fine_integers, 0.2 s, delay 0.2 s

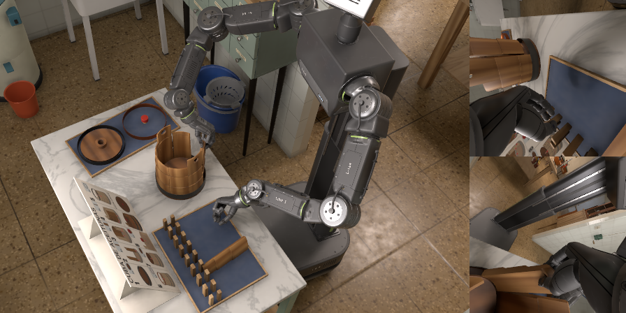R 461 -83 206, 16 39 -91, -93 36 -1, 1, tips 12 31 104, 20 44 106, 6 45 105, -8 36 47, -18 35 43. L 499 169 106, 65 41 -64, -24 91 35, 8, tips 13 -31 103, 19 -51 104, 5 -51 104, -8 -34 55, -18 -33 50. Base. Camera 836 906 1637, -26 -52 -82, -92 38 6
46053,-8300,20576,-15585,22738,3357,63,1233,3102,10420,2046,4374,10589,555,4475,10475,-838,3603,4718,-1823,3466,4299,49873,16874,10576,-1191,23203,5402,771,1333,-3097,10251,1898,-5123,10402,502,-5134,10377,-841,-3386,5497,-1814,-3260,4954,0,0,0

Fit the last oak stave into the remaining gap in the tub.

46095,-8196,20597,-15489,22805,3355,0,1853,6640,8322,1421,2355,9500,357,2869,9414,-851,3582,4702,-1790,3468,4291,52520,25270,10254,-1992,25607,6306,2068,1254,-2292,10434,1989,-5638,10494,502,-5618,10544,-842,-3386,5585,-1808,-3260,5045,-4,3,2
